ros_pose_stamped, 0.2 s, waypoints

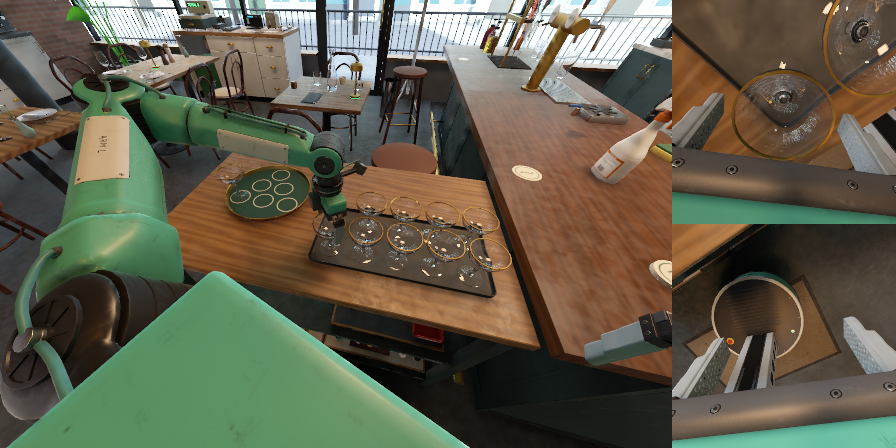R 350 -223 281, 0 -1 -100, 0 -100 1, 110. L 477 284 113, 0 0 -100, -57 -82 0, 110. Base. Camera 144 50 562, 56 36 -74, 53 -85 -1
right_pose: {position: {x: 0.3498, y: -0.2229, z: 0.2808}, orientation: {x: 1.000, y: -0.001, z: 0.001, w: 0.003}}
right_gripper: {position: 0.1100}
left_pose: {position: {x: 0.4773, y: 0.2843, z: 0.1127}, orientation: {x: -0.954, y: 0.299, z: 0.000, w: 0.000}}
left_gripper: {position: 0.1100}
base: {forward: 0.0000, left: 0.0000, turn_left: 0.000}

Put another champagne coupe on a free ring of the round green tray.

right_pose: {position: {x: 0.3495, y: -0.2230, z: 0.2808}, orientation: {x: 1.000, y: 0.000, z: 0.001, w: 0.003}}
left_pose: {position: {x: 0.4771, y: 0.2845, z: 0.1079}, orientation: {x: -0.954, y: 0.299, z: -0.001, w: 0.000}}
